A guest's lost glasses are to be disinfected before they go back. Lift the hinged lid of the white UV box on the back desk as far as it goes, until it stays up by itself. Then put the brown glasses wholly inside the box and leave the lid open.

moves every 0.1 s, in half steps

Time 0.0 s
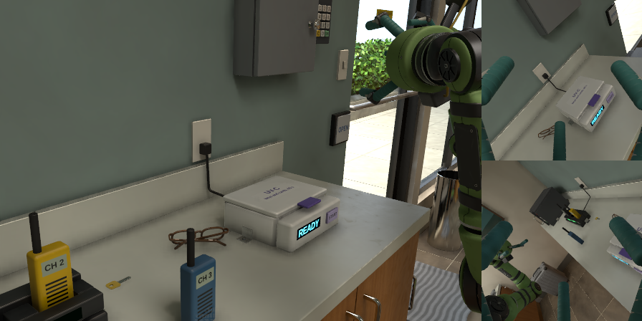C517 R593511516409507459462526589102e660574552 L554513428487507599599502513102e582576372

hold
L488510514496498501500
L467526536491494501500
L446544562482490503500
L430558581478486504500
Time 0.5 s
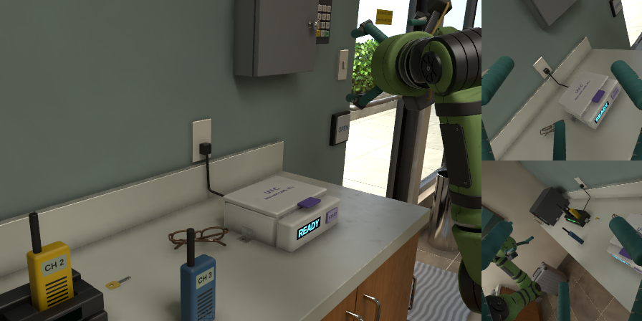C517 R593511516409507459462526589102e660574552 L549517435484513598599504516102e581576372

L424566593475484503500
L422570597474482504500
L426572599474482504500
L430572598474482504500
L434574600472482503500
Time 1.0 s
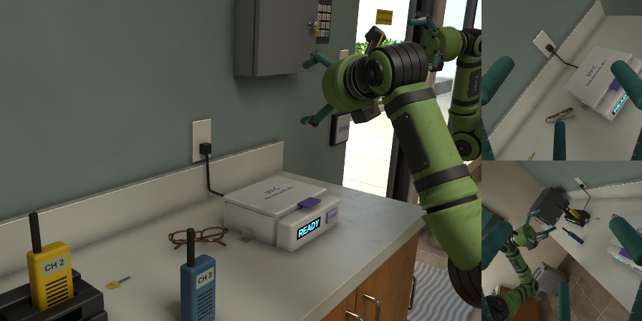C517 R593511516409507459462526589102e660574552 L533532455472530591596511526102e577571370

L438574602474482504500
L444574603475482503500
L453574599476482505500
L461574596476482505500e432456542
L468578595476482505500e435498580
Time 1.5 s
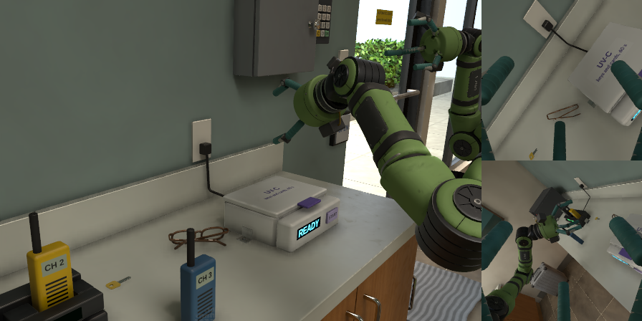C517 R593511516409507459462526589102e660574552 L523547476461545580592519535102e564557371

L479584600475484503500e440532611
L494588604475484503500e452546624
L513594602474484504500e467552628
L537596592474482504500
L561594574474482504500
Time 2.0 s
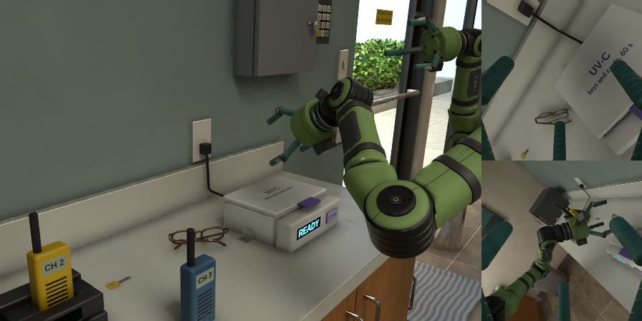C517 R592511516409507459462526589102e660574552 L524567496451558565587528541102e555566395

L581592550475482503500
L592584527475484503500
L588572508480488503500e510522547
L572554497482490503500e486486525
L542532494e478470507
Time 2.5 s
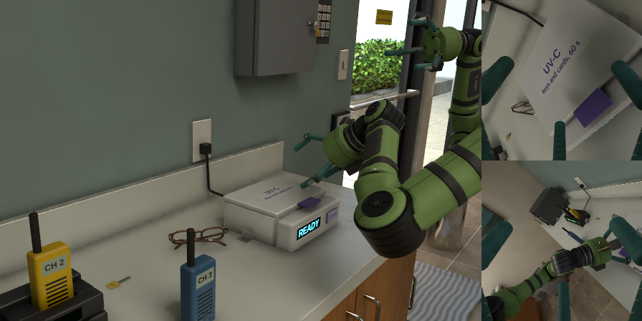C517 R593511516409507459462526589102e660574552 L541582501443565550582537544102e557573410

hold
L503504498
hold
hold
L492516486500500500496e497492475
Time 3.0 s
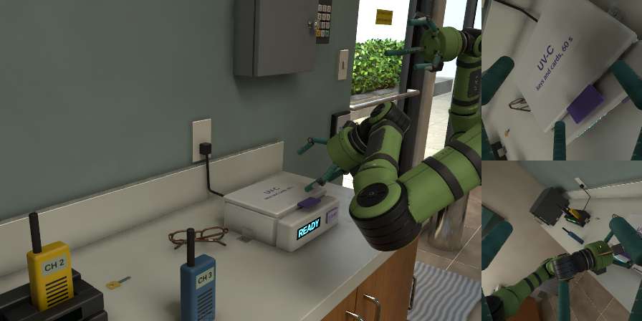C517 R593511516409507459462526589102e661574552 L542583500443566549581538544102e555570410

L484534472500500500494e492478451
L482548466e482458441
L484546472e470436452
L490540483e462422471
L493534488e462420486
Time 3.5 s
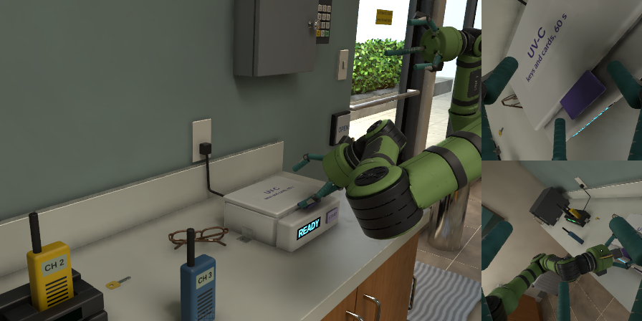C517 R593511516409507459462526589102e660574552 L539592495443566549581538544096e551561401

L496524491e472440493
L497512492499500498469e485464496
L498506497e493482500
Le494488502
hold
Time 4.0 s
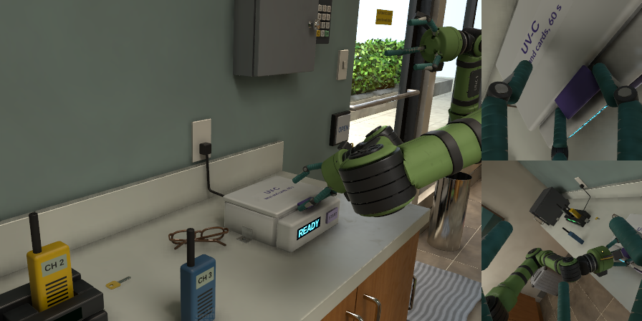C517 R593511516409507459462526589102e660574552 L539594494443566549581537544070e547553400

hold
hold
L500502500500500500493
hold
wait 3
L500490500
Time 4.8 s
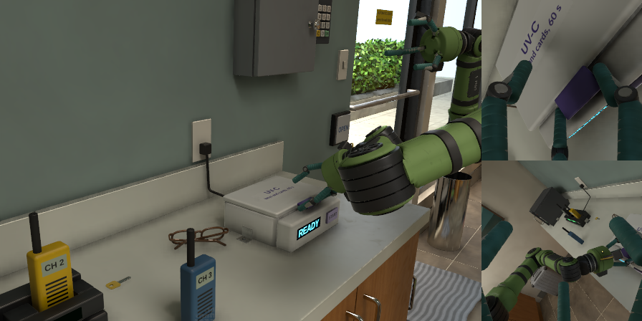C517 R593511516409507459462526589102e660574552 L539594494443566549581538544071e547553400

L498476501501500502500
L497452502
L494432505504500505500
L487414509505500506500
L482406516505500506500
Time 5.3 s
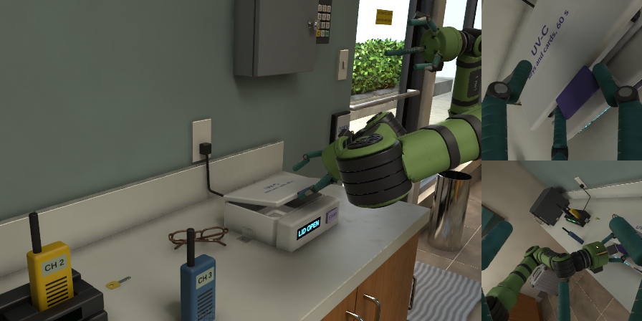C517 R593511516409507459462526589102e660574552 L538585495443565549581538545071e546549401

L470396524505500506500
L460394534505500506500e483454527
L449394542506500508500e484454532
L441400551506500508500e484458536
L431410558508500507500e488466541
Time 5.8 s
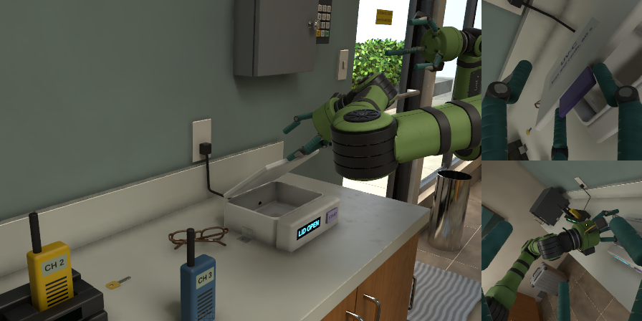C517 R593510516409507459462526589102e660574552 L531564501440562551580539546071e543541406

L426422564508500507500e490468547
L422436567508500507500e493476548
L422448567
L424460565505500506500
L429470562505500506500
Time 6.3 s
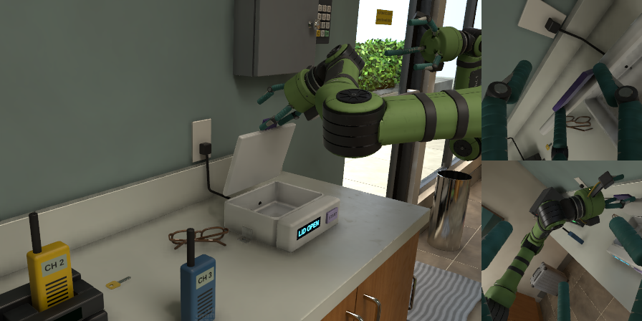C517 R593511516409507459462526589102e660574552 L515551514438558553578541547071e541535417

L437480556505500506500
L445486547505500506500
L457490539
L464492532505500504500
L473492524505500504500
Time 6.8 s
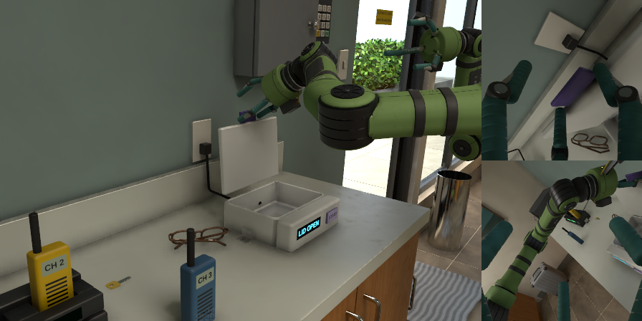C517 R592511516409507459462526589102e660574552 L503549524437556554577542548071e541535425

L480490520
L488490511
hold
hold
hold
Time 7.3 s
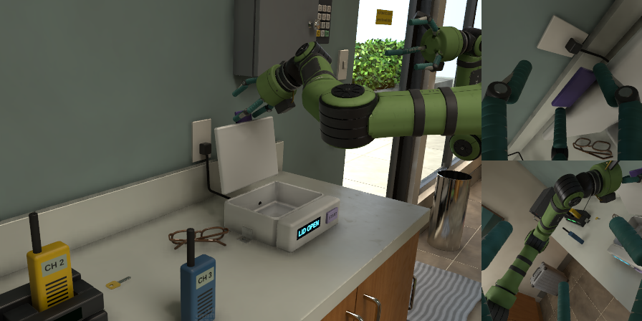C517 R593510516409507459462526589102e660574552 L501549526437555554577541548071e542535427

L495492506502500503516
L495490506
L495490506
L502504499500500500503
L515506479
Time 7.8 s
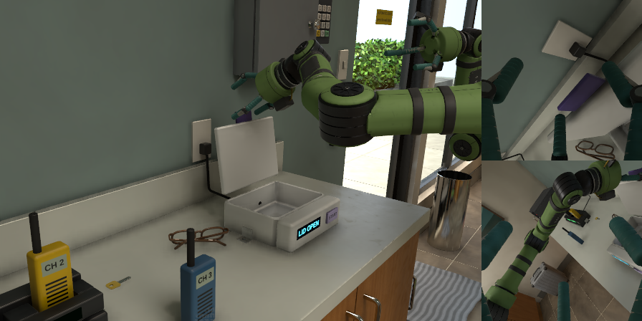C517 R593511516409507459462526589102e660574552 L501548527436554555577542548087e542535428

L527510458500496500497
L529520432504486495500
L520530416507474492500
L503540406511464487500
L490550405511460487496
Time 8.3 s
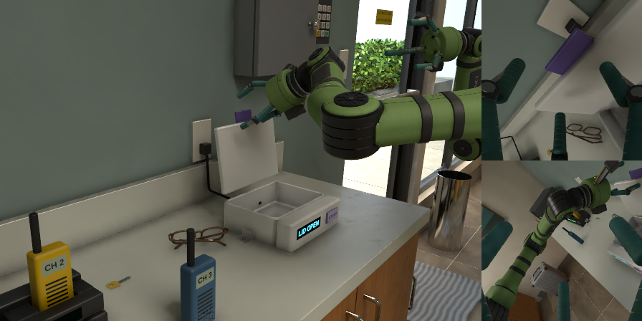C517 R593511516409507459462526589102e660574552 L505552514432554549572538558084e541538418

L476556409512458486500
L469562414512458486500
L463564416512458486500e508518460
L461564419509458486496
L458566422509458486500
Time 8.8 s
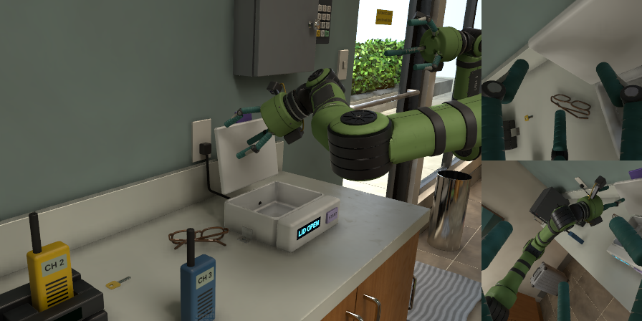C517 R593511516409507459462526589102e660574552 L499564496425558533554525580076e543543408

L456568426509458486500
L454570430512458486500
L453572433512458486497
L456574436512460486500
L457576437511460487500
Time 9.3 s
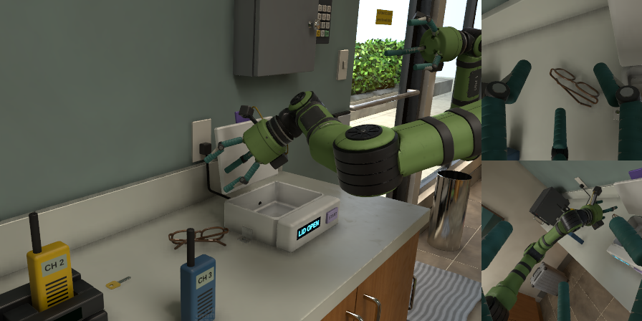C517 R593511516409507459462526589102e660574552 L489579481425564515530513595073e545547404

L460572445509462489500
L467566455509466491500
L480544473507478492500
L491524487
hold
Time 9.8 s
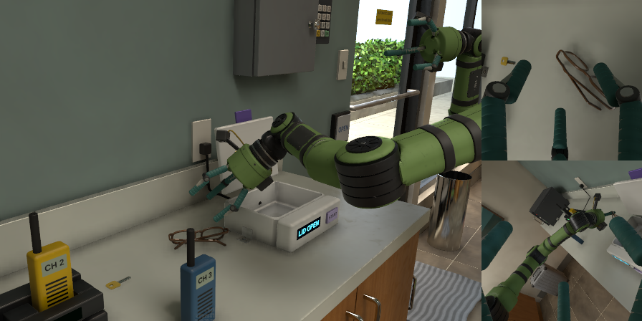C517 R592511516409507459462526589102e660574552 L483591472427568503510506599073e546551404

hold
hold
hold
L477518492
L455536483
